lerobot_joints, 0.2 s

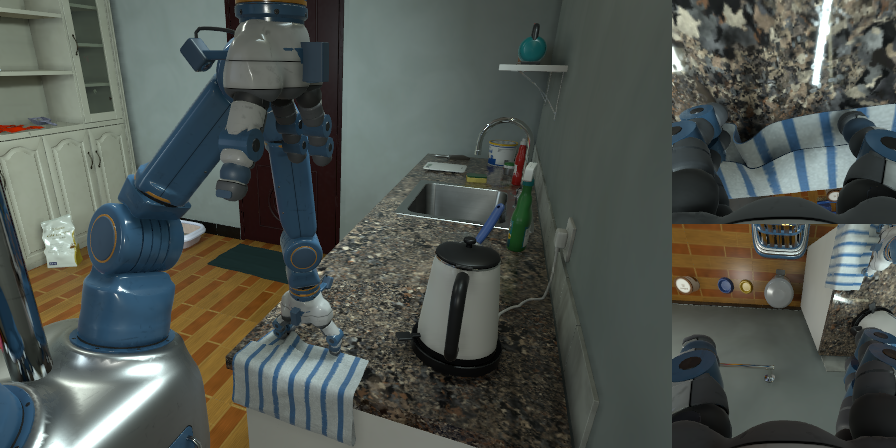R joints -36 27 15 65 -20 104 -42, 375 44 465, 0 0 -100, 0 100 0, 115, tips 0 -72 116, 15 70 117, -15 70 117. L joints -13 31 -53 143 3 2 139, 259 355 22, 0 14 -99, 99 -12 -1, 96, tips 0 59 116, 15 -58 118, -11 -62 116. Torso joints 249. Camera 571 -297 551, -34 87 -36, 93 37 2
{"right_j1.pos": -35.8, "right_j2.pos": 27.3, "right_j3.pos": 15.4, "right_j4.pos": 64.5, "right_j5.pos": -20.2, "right_j6.pos": 104.3, "right_j7.pos": -41.8, "right_grip.pos": 100, "right_thumb_x.pos": 0.0, "right_thumb_y.pos": -71.6, "right_thumb_z.pos": 115.8, "right_index_x.pos": 15.3, "right_index_y.pos": 70.4, "right_index_z.pos": 117.4, "right_middle_x.pos": -15.3, "right_middle_y.pos": 70.4, "right_middle_z.pos": 117.4, "left_j1.pos": -13.3, "left_j2.pos": 30.6, "left_j3.pos": -52.7, "left_j4.pos": 142.6, "left_j5.pos": 2.7, "left_j6.pos": 1.7, "left_j7.pos": 138.8, "left_grip.pos": 83, "left_thumb_x.pos": 0.0, "left_thumb_y.pos": 58.7, "left_thumb_z.pos": 115.8, "left_index_x.pos": 14.8, "left_index_y.pos": -57.5, "left_index_z.pos": 118.1, "left_middle_x.pos": -11.5, "left_middle_y.pos": -61.6, "left_middle_z.pos": 116.4, "t1.pos": 248.9}

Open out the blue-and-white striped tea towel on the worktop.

{"right_j1.pos": -35.8, "right_j2.pos": 27.5, "right_j3.pos": 15.4, "right_j4.pos": 64.2, "right_j5.pos": -20.2, "right_j6.pos": 104.4, "right_j7.pos": -41.9, "right_grip.pos": 100, "right_thumb_x.pos": 0.0, "right_thumb_y.pos": -71.6, "right_thumb_z.pos": 115.8, "right_index_x.pos": 15.3, "right_index_y.pos": 70.4, "right_index_z.pos": 117.4, "right_middle_x.pos": -15.3, "right_middle_y.pos": 70.4, "right_middle_z.pos": 117.4, "left_j1.pos": -16.1, "left_j2.pos": 32.5, "left_j3.pos": -51.6, "left_j4.pos": 144.0, "left_j5.pos": 5.2, "left_j6.pos": 0.5, "left_j7.pos": 140.5, "left_grip.pos": 82, "left_thumb_x.pos": 0.0, "left_thumb_y.pos": 58.7, "left_thumb_z.pos": 116.8, "left_index_x.pos": 14.8, "left_index_y.pos": -57.2, "left_index_z.pos": 118.4, "left_middle_x.pos": -15.1, "left_middle_y.pos": -57.8, "left_middle_z.pos": 118.0, "t1.pos": 248.6}
